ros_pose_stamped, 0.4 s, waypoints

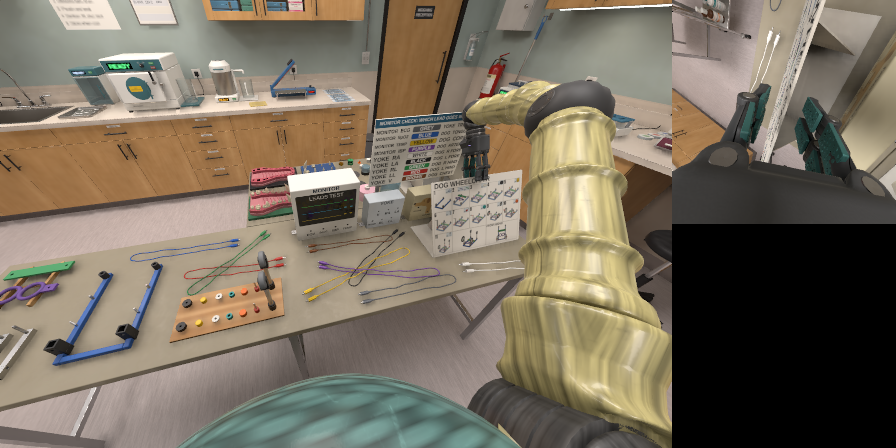R 730 -767 1066, -50 1 -86, 86 -2 -50, 45. Base. Head -16 42. Camera 131 -25 1515, 71 -21 -67, -28 -96 0
pose: {position: {x: 0.7299, y: -0.7671, z: 1.0659}, orientation: {x: -0.691, y: -0.675, z: 0.183, w: 0.186}}
gripper: {position: 0.0448}
base: {forward: 0.0000, left: 0.0000, turn_left: 0.000}
head: {pan: -0.280, tilt: 0.732}

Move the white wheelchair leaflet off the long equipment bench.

pose: {position: {x: 0.7191, y: -0.7667, z: 1.0463}, orientation: {x: -0.693, y: -0.672, z: 0.182, w: 0.187}}
head: {pan: -0.278, tilt: 0.731}
